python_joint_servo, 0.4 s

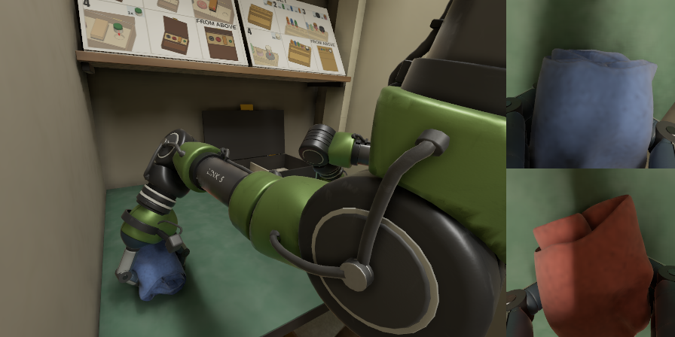R joints -28 9 82 -37 -106 -72, 475 -83 16, 0 0 -100, -7 100 0, 24, tips 0 -18 141, 12 23 145, -12 24 145. L joints 10 4 88 -40 -95 -87, 466 358 15, 0 0 -100, -26 97 0, 25, tips 0 18 141, 12 -24 144, -12 -24 144. Torso joints 694. Base. Camera 77 388 355, 82 -48 -31, -49 -87 4
right.servo_j([-0.489, 0.160, 1.429, -0.652, -1.849, -1.253])
right.gripper.move(0.024)
right.move_thumb(0.000, -0.018, 0.141)
right.move_index(0.012, 0.023, 0.145)
right.move_middle(-0.012, 0.024, 0.145)
left.servo_j([0.169, 0.072, 1.537, -0.695, -1.656, -1.526])
left.gripper.move(0.025)
left.move_thumb(0.000, 0.018, 0.141)
left.move_index(0.012, -0.024, 0.144)
left.move_middle(-0.012, -0.024, 0.144)
torso.move(0.694)
base.move(0.000, 0.000, 0.000)

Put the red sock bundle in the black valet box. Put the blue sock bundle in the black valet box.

right.servo_j([-0.491, 0.161, 1.427, -0.656, -1.850, -1.252])
right.gripper.move(0.054)
right.move_thumb(0.000, -0.035, 0.146)
right.move_index(0.012, 0.032, 0.146)
right.move_middle(-0.012, 0.032, 0.146)
left.servo_j([0.168, 0.072, 1.536, -0.698, -1.657, -1.524])
left.gripper.move(0.054)
left.move_thumb(0.000, 0.033, 0.146)
left.move_index(0.012, -0.033, 0.147)
left.move_middle(-0.012, -0.033, 0.147)
